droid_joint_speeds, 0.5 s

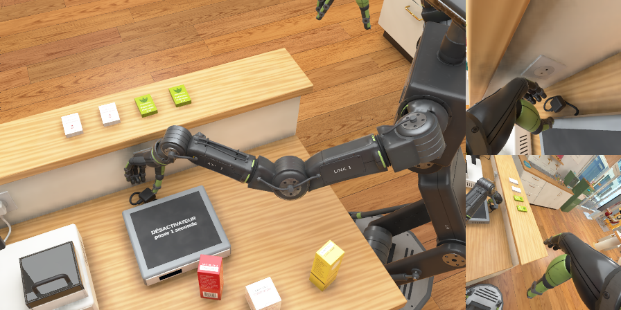R joints 151 10 -83 94 -65 99 -93, 292 49 1378, 0 0 -100, 100 0 0, 96, tips 15 -12 123, 21 106 124, 4 106 125, -13 107 122, -28 104 102. L joints 61 26 -10 48 25 -73 -42, 678 437 992, 5 37 -93, -92 39 11, 44, tips 15 -17 124, 21 -76 125, 4 -77 125, -12 -77 122, -28 -79 109. Torso joints 476. Camera 147 1087 2080, 25 -59 -77, -92 -38 -1

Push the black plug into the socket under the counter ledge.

[0.00, 0.00, 0.00, 0.00, 0.00, 0.00, 0.00, 0.00, 0.000, 0.000, 0.000, 0.000, 0.000, 0.000, 0.000, 0.000, 0.000, 0.000, 0.000, 0.000, 0.000, 0.000, 0.000, 0.08, -0.05, -0.03, -0.17, -0.03, 0.09, -0.02, 0.54, 0.000, 0.000, 0.000, 0.000, 0.000, 0.000, 0.000, 0.000, 0.000, 0.000, 0.000, 0.000, 0.000, 0.000, 0.000, 0.000]
